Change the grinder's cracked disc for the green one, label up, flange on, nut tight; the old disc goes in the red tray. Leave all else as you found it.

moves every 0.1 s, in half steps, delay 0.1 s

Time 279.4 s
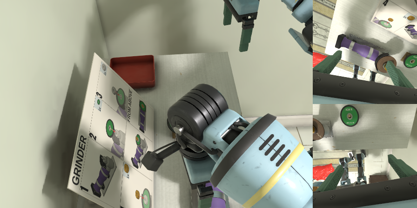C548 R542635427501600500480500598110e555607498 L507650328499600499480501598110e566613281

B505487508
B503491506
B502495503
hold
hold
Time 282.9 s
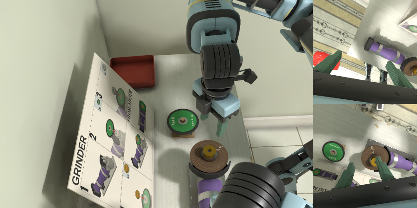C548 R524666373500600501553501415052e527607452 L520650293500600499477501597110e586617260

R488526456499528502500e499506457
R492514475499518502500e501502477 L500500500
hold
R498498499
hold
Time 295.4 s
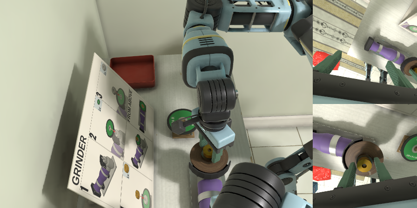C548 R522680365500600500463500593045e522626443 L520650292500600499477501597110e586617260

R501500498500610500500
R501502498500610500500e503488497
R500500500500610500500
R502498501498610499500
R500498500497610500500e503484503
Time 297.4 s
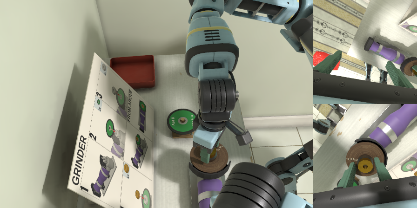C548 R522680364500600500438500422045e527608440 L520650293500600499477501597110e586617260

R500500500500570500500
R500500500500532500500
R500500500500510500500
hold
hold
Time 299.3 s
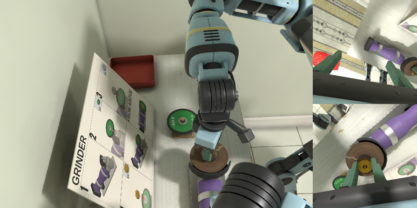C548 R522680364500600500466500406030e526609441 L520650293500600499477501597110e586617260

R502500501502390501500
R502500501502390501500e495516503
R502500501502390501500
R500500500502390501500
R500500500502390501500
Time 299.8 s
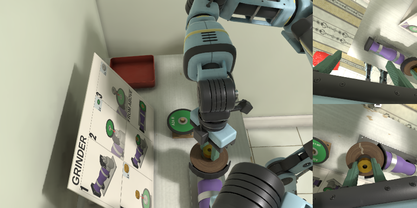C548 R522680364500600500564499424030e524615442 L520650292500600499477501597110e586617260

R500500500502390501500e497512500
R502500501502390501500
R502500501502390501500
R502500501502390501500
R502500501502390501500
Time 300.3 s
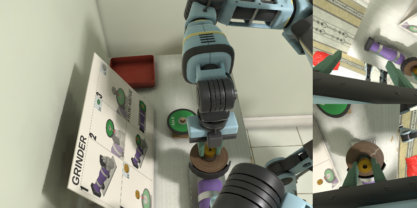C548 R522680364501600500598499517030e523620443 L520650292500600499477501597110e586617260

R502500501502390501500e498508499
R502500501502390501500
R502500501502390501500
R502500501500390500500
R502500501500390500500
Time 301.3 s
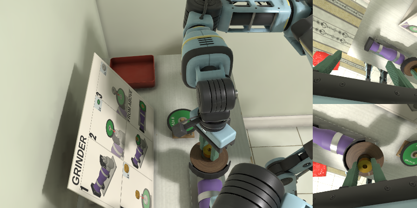C548 R522680364500600500436501577030e522627443 L520650292500600499477501597110e586617260

R502502504502430501500
R502502504502466501515
hold
hold
hold
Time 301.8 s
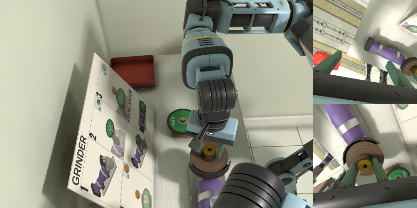C548 R522680364500600500405500532044e521629443 L520650292500600499477501597110e586617260

R498498499500508500500
R498500499500546500500
R500500500500588500500e502488501
R500500500500606500500
R500500500500610500500
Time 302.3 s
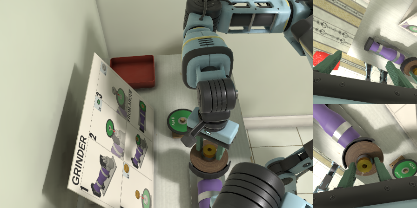C548 R522680365500600500422500562045e522627443 L520650293500600499477501597110e586617260

R501500498500610500500e500490500
R501498498499610502500
R500500500499610502500e503484503
R499502502498610499500
R500498500498610499500
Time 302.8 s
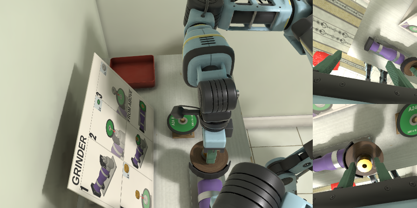C548 R522680364500600501515500599045e522624442 L520650292500600499477501597110e586617260

R500498500499608502500
R502502501500608500500e503484500
R500500500500610500500
R498498499499610502500
R500502500499610502500e504484498
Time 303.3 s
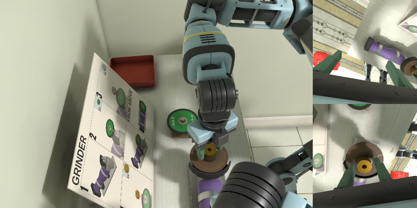C548 R522680365500600500593500537045e523620442 L520650293500600499477501597110e586617260

R500500500498610499500
R503500500498610499500
R500498500500610500500e505480497
R500500500500608500500
R498498499499610502500
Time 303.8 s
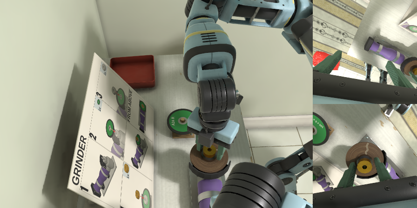C548 R522680365500600500578500438045e524616442 L520650293500600499477501597110e586617260

R500500500500610500500
R500500500500608500500e508476497
R500500500500610500500
R503498500500610500500
R501500498500608500500
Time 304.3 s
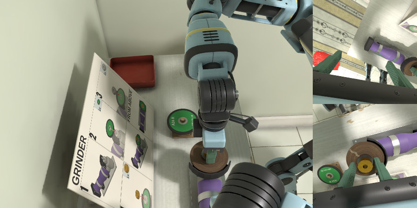C548 R522680365500600500485500401045e526611441 L520650292500600499477501597110e586617260

R500500500500608500500e511474493
R500500500497604500500
R500500500499570502500
R500500500500532500500
hold
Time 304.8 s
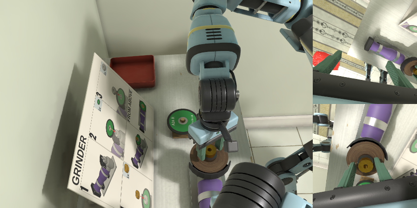C548 R522680365500600500413500452045e528605440 L520650293500600499477501597110e586617260

hold
R500500500500500500460
R500500500500500500460
R500500500500500500460
hold
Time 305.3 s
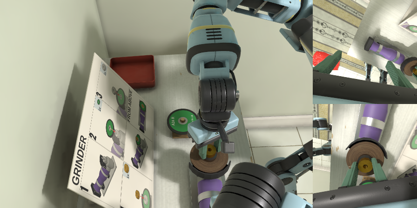C548 R522680364500600500410499456031e528605439 L520650292500600499477501597110e586617260

hold
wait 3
R503500503501454498500
R503500503501406498500
R502500501501390498500
R502500501503390500500e493518502
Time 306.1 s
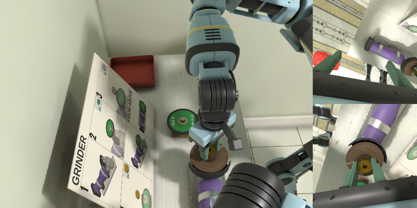C548 R522680364500600500430500428030e527607440 L520650292500600499477501597110e586617260

R502500501503390500500
R502500501503390500500
R500500503502390501500
R502500501502390501500
R500500500502390501500
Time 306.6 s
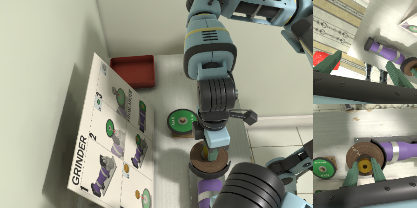C548 R522680364500600499528499404030e525613442 L520650292500600499477501597110e586617260

R500500500502390501500e497510500
R500500500502390501500
R500500500502390501500
R500500500500390503500
R500500500500390503500
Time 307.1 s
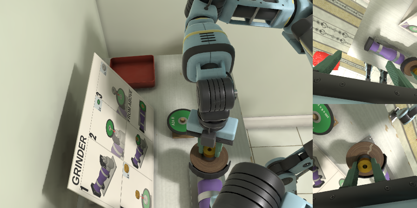C548 R522680364501600500597499476030e523618442 L520650293500600499477501597110e586617260

R502500501500390503500
R502502501500390503500
R503502500500390503500e498508499
R503502500500390500500
R503502500500390500500
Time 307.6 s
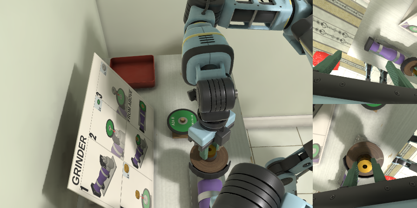C548 R522680364500600500569500572030e522622442 L520650292500600499477501597110e586617260

R502502501500390500500
R503502503500390500500
R503502503500390500500e499506502
R503502503502390501500
R503502503502390501500
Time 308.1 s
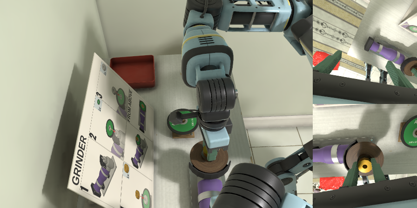C548 R522680364500600500473500596030e522626443 L520650292500600499477501597110e586617260

R503502503503390500500
R502502504503396500500
R502502504502430501500
R502502504502468501515
hold
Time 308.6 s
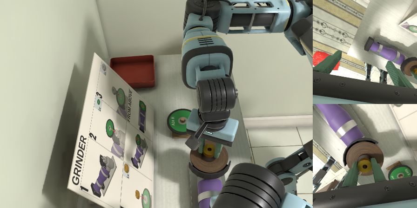C548 R522680364500600499407501537030e521629443 L520650292500600499477501597110e586617260

R500502503502498501500
R500500500
R500500500500508500500
R500500500500546500500e501490498
R500500500500588500500
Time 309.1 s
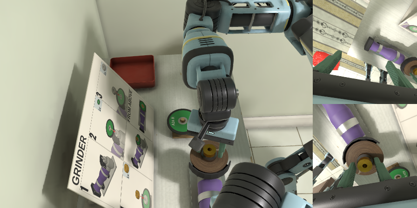C548 R522680365500600500406500534045e521629443 L520650292500600499477501597110e586617260

R500498500500606500500
R500500500500610500500
R500500500499610502500e502486501
R500500500497610500500
R500500500497610500500
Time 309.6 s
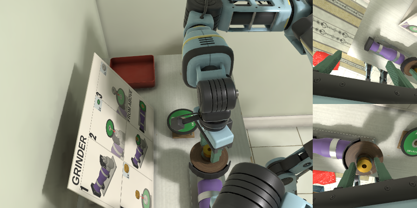C548 R522680365500600501473499596045e522626442 L520650292500600499477501597110e586617260

R500500500500610500500e503486500
R501500498500610500500
R501498498498608499500
R500500500498608499500e503486500
R497500500500610500500
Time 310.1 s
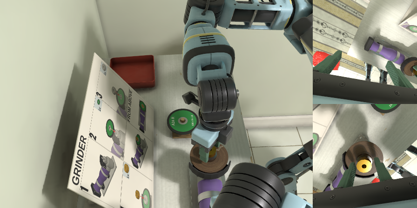C548 R523680364500600500570500572045e522623443 L520650292500600499477501597110e586617260

R500500500500610500500
R500498500499610502500e504482498
R500500500499610502500
R501500498500608500500
R500500500500608500500e505480497
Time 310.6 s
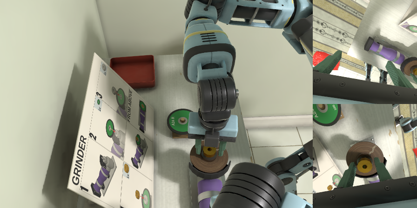C548 R522680365500600500597500475045e523618442 L520650293500600499477501597110e586617260

R500500500498610499500
R500500500498610499500
R500500500500610500500
R500498500500610500500e508476497
R500498500500610500500
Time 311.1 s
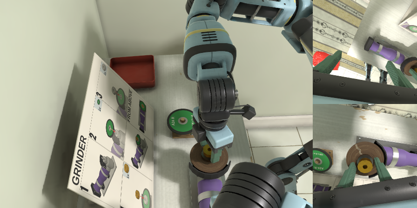C548 R522680364500600500527500404045e525614442 L520650293500600499477501597110e586617260

R503500500500610500500
R501500498500608500500e510476495
R500500500500608500500
R500500500500604500500
R500500500500570500500
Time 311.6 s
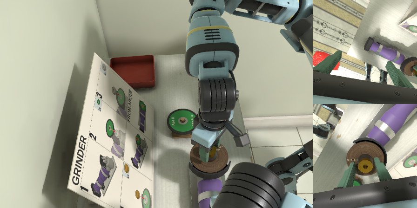C548 R522680364500600500430500428045e527607440 L520650292500600499477501597110e586617260

R500500500500532500500
R500500500500510500500
hold
hold
R500500500500500500460
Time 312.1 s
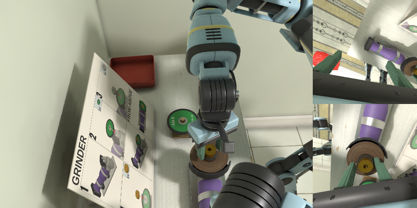C548 R522680364500600500410500456045e528605440 L520650292500600499477501597110e586617260

R500500500500500500460
R500500500500500500460
R503500503500500500469
hold
hold
R502500501500456500500
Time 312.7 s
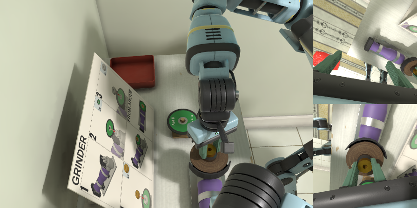C548 R522680364500600500410500456030e528605440 L520650292500600499477501597110e586617260

R502500501501412498500
R502500501501398498500e493516505
R502500501500396500500
R502500501502396501500
R502500501503396500500
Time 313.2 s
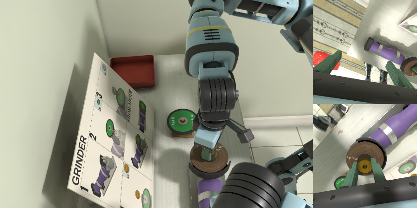C548 R522680364500600500462500408030e526609441 L520650292500600499477501597110e586617260

R502500501502396501500
R502500501502396501500
R502500501503396500500
R500500500502396501500
R500500500502398501500e497510500
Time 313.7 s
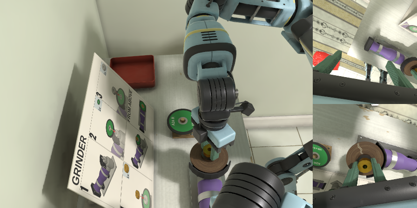C548 R522680364500600500556499417030e524616442 L520650292500600499477501597110e586617260

R500500500502398501500
R500500500502396501500
R500500500502396501500
R502500501502396501500
R502500501502396501500
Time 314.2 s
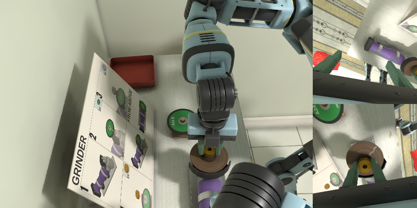C548 R522680364501600500600499501030e523620443 L520650293500600499477501597110e586617260

R502500501502396501500e498508499
R503500500502396501500
R503500500502396501500
R502500501500396500500
R502500501500396500500e499506504
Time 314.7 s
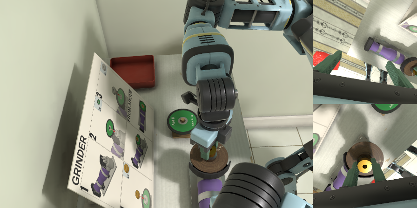C548 R522679364500600500554500584030e522624442 L520650292500600499477501597110e586617260

R502500501500396500500
R503500503500396500500
R503500503500396500500
R503500503502398501500
R503500503502402501500
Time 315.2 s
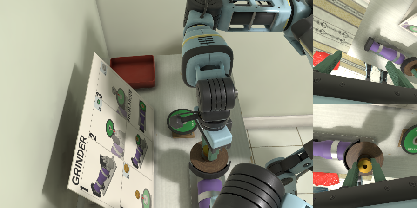C548 R522679364500600500460500591030e522626443 L520650292500600499477501597110e586617260

R503498503501424498500
R503494503501452498500
R502494504501478498500
hold
hold
